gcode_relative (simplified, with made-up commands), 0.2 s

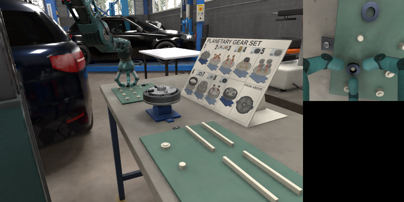R 425 384 8, 0 0 -100, -47 -88 0, 34, tips 0 -26 136, 22 13 136, -22 13 137. Base. Camera -18 -715 318, 45 83 -32, 87 -49 -5

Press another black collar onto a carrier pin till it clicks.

G91 G1 X0.0 Y0.0 Z-0.5 A0.0 B0.0 C0.0 S33.1
M100 (thumb) 0.0 1.5 0.5
M100 (middle) 1.6 -0.9 0.0
